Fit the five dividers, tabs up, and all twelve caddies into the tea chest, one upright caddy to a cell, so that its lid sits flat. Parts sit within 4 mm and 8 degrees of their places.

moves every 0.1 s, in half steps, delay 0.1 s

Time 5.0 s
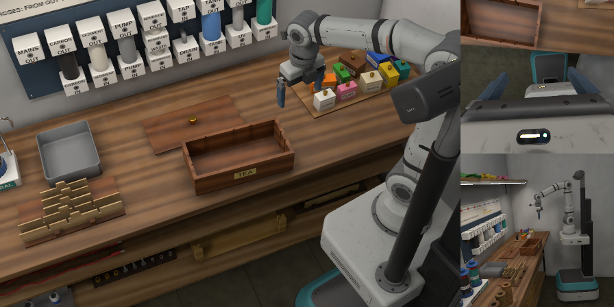C552 R534786520500600500585500553110e604702463

hold
B500500503
B500500509
B499500520
B499500533
R500500497 B499500546
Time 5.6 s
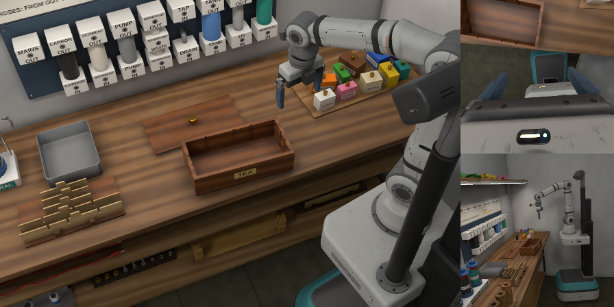C552 R533786518500600500583500555110e604702463

B499500558
R498500499 B499500570
B498501580
R498500499 B499501590
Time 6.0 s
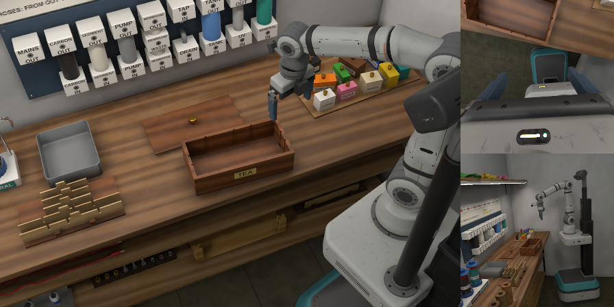C552 R525786506500600500576500565110e603702461

B498501600
B499502607
R498500499500498500500 B499502614
B499502619
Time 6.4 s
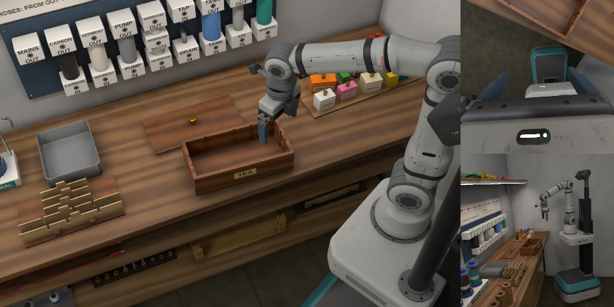C552 R516786486500600500560500580110e602702458

B499503621
B498503622
B497503619
B496503616
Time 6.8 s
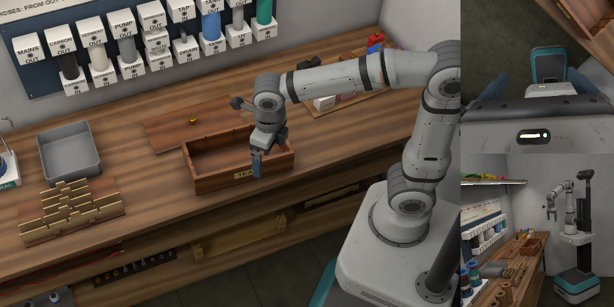C552 R511786461500600500538500592110e601702455

B497506612
B497505607
B497504603
B499507594
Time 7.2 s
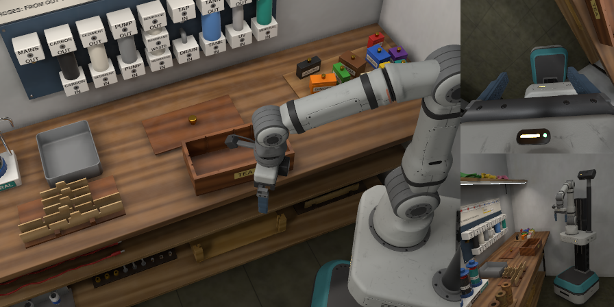C552 R513785438500600500516500599110e601702452

B500507582
R499502502 B498504568
B499506559
R495502496 B498506546
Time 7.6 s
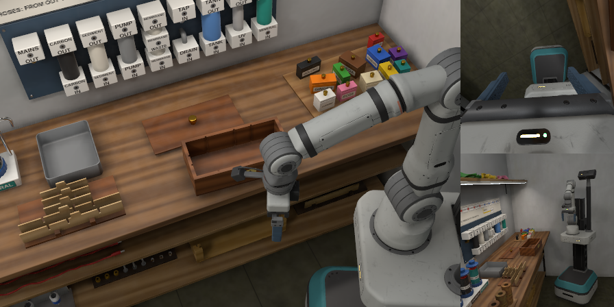C552 R515786420500600500500500600110e600702448

R497502500500502500500 B497505533
B498506523
B500506514
R496502502 B504506512
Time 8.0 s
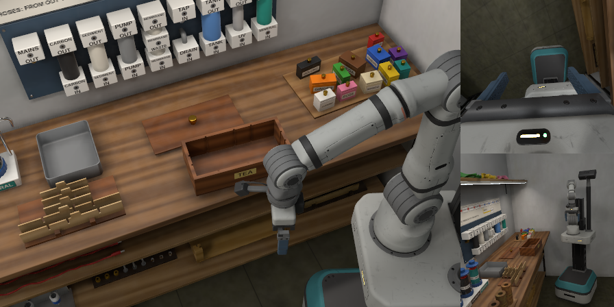C552 R516786414500600500496500600110e600702448

B512506512
B520506512
B526505509
B532504508
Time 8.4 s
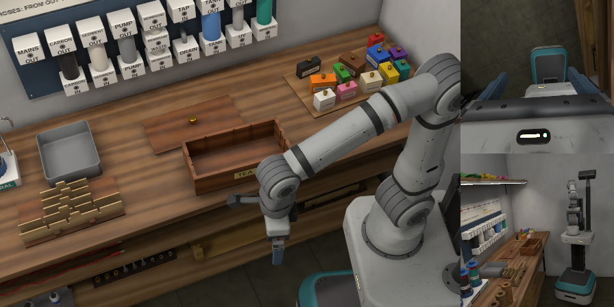C552 R510786408500600500490500599110e592702446

B538504511
B543504516
B547503521
R501500498 B551504525
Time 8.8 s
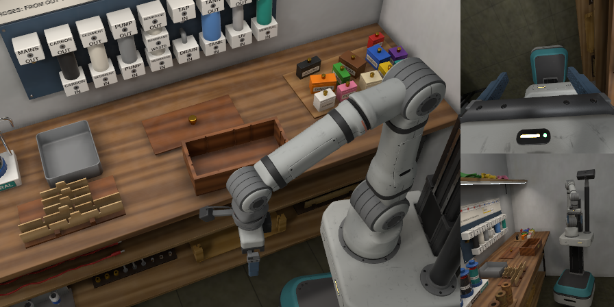C552 R495786400500600500484500599110e574702442

R500500497 B553504528
B554504530
B554504531
B554504531
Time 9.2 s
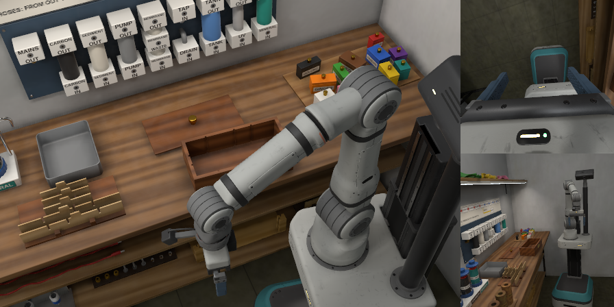C552 R476786388500600500476500597110e552702437

B553504530
B550505530
B547505527
B543505523
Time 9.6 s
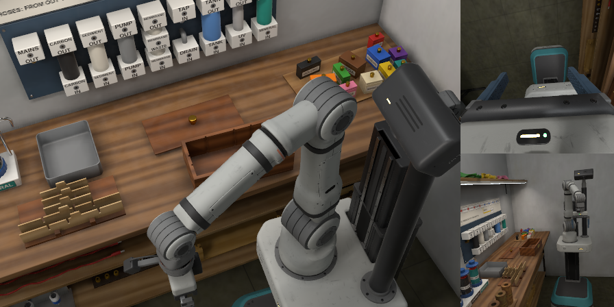C552 R460786374500600500467500594110e531702430

B538505518
B531506515
B526506510
B519507503
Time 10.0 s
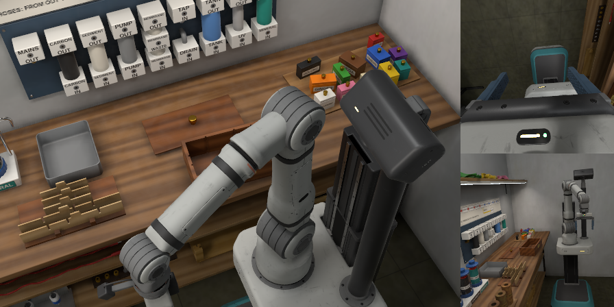C552 R451786364500600500461500592110e518702424

R499500502 B512507498
B505507497
hold
hold
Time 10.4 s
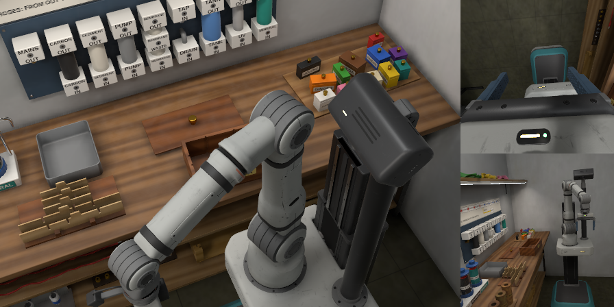C552 R448786363500600500460500592110e515702423

R486508520500500500496 B500500500
R471520541500500500488
R455530566
R443538583500500500480
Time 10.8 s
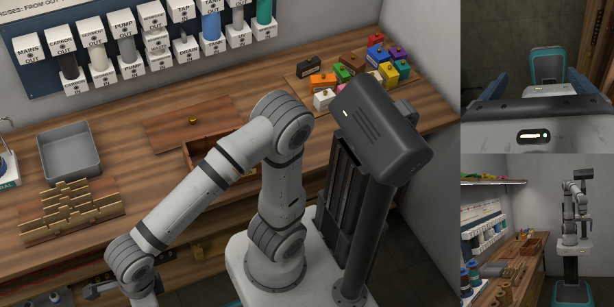C552 R443790370500600500460500592099e515702423

R435544597
R429546600502502501489
R430546603
R430546603502500501491
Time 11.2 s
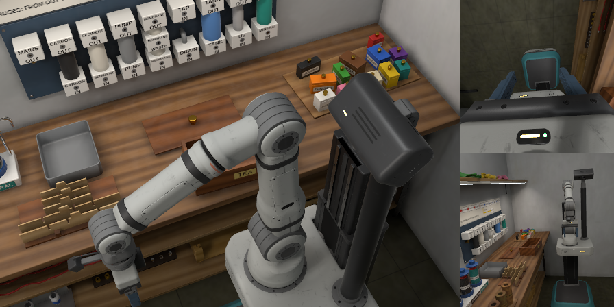C552 R429799391500600499461501592079e509702421

R430546603
R428546601502500501490
R428546601502502501500
R428546604502502501490
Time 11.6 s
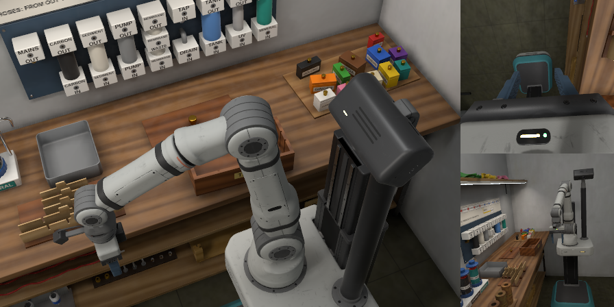C552 R417808410500600499461501592061e500703421

R428548604
R430546603502500501491
R428546601
R427546603502500501490
